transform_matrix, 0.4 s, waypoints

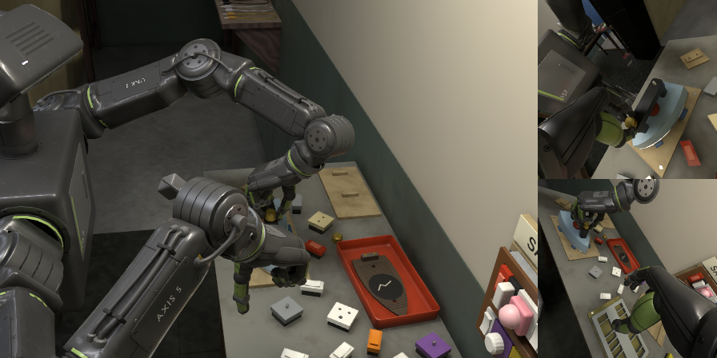R 378 -276 212, 0 0 -100, 82 57 0, 68, tips 15 5 125, 24 88 126, 6 88 126, -10 40 66, -21 39 59. L 436 17 125, 0 0 -100, 85 -53 0, 15, tips 14 -30 124, 24 -61 126, 6 -61 125, -10 -43 56, -22 -41 51. Base. Camera 272 -856 782, 15 82 -55, 99 -16 3
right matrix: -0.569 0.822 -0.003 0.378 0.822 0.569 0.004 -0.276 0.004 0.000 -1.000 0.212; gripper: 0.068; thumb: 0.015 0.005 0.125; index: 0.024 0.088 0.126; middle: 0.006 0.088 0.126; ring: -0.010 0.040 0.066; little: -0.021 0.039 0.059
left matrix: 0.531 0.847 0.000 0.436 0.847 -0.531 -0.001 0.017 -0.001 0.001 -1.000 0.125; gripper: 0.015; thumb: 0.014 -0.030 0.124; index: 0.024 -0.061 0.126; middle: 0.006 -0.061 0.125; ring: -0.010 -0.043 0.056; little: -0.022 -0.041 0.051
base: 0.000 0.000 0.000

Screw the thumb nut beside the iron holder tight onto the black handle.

right matrix: -0.569 0.823 -0.002 0.378 0.823 0.569 0.004 -0.276 0.004 0.001 -1.000 0.212; middle: 0.006 0.089 0.126
left matrix: 0.221 0.975 0.005 0.437 0.975 -0.221 -0.002 0.018 -0.001 0.005 -1.000 0.135; gripper: 0.022; thumb: 0.014 -0.026 0.123; index: 0.024 -0.065 0.125; middle: 0.006 -0.065 0.124; little: -0.021 -0.041 0.052
base: 0.000 0.000 0.001
